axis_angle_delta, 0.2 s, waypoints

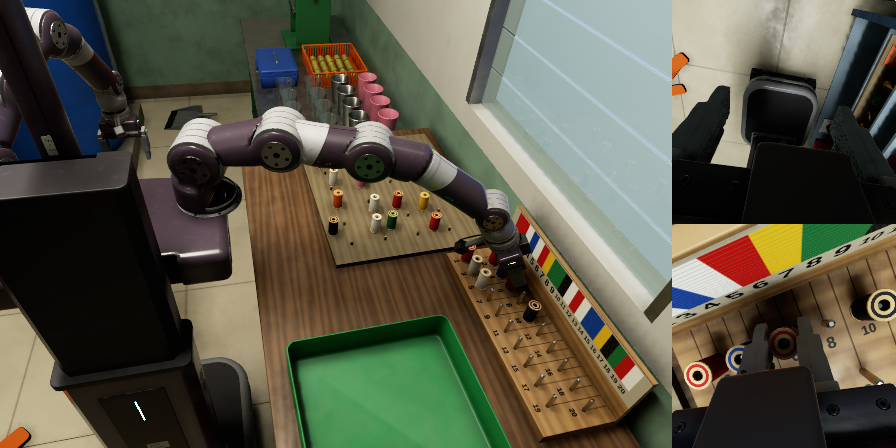R -130 -836 76, -10 -48 -87, -98 20 0, 25. L 514 51 55, 0 0 -100, 0 -100 0, 94. Base. Camera -704 -254 862, 70 -19 -68, -22 -97 5

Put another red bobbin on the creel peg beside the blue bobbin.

right position: 0.0 0.0 -0.7; rotation: -0.97 0.07 -0.23 0.1; gripper: 2.1
left position: 0.0 0.0 0.0
base: 0.0 0.0 0.0
